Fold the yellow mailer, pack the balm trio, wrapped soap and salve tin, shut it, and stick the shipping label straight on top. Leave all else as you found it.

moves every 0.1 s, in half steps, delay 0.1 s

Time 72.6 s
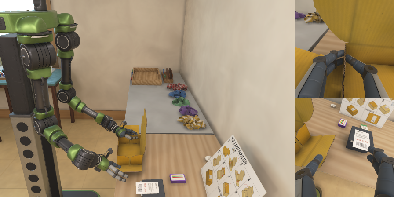C523 R472701475581557514534474410112t500435646i512564647m488564647e370651508 L486717585592538506507499400000t500507644i512493646m488493646e362650613

R519544465491478473500
R513562482491484482500
R504556520
R497534556499498497500
R491494578506508510500
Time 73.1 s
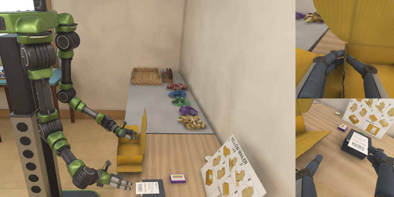C523 R476710469587543524541462417112t500435646i512564647m488564647e378651500 L486717585592538506507499400000t500507644i512493646m488493646e362650613

R491462578512518521500
R493450570516522530500
R501450563518524536500
R508458557520522536500
R512464553519520538500
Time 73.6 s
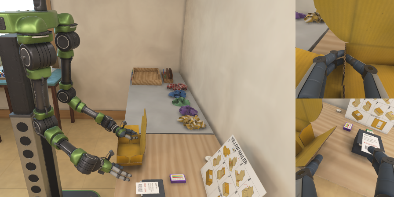C523 R475705484582554518536475410112t500435646i512564647m488564647e368651507 L486717585592538506507499400000t500507644i512493646m488493646e362650613

R510472552518518540500
R509476551517518542500
R507480550517516544500
R509480551515516543500t500500499
R510478561512514544500
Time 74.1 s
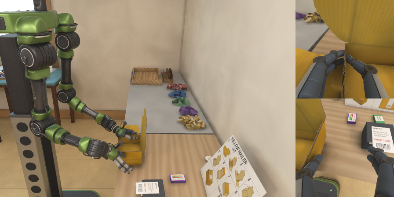C523 R477700494565574516527496404112t500435646i512564647m488564647e367651505 L486717585592538506507499400000t500507644i512493646m488493646e362650613

R512478571510512543500
R510482556507506532500
R504490533
hold
hold
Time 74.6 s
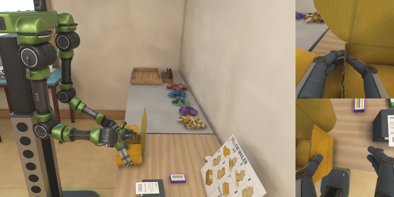C523 R478696506545588516519508402111t500436645i512564647m488564647e373651501 L486717585592538506507499400000t500507644i512493646m488493646e362650613

Rt500498500
hold
R495502515500506500500
R490508539498512499500
R489514564493518496500
